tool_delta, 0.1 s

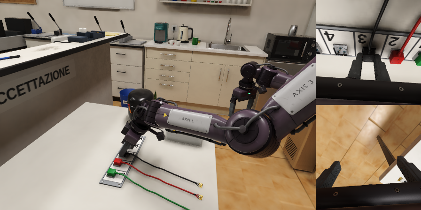R 416 432 872, 0 100 0, -88 0 -48, 110. L -110 507 643, -45 89 9, -21 -1 -98, 21. Camera 537, 2 43 90, 100 -5 0

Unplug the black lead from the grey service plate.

R500500500 L495500493500500500479
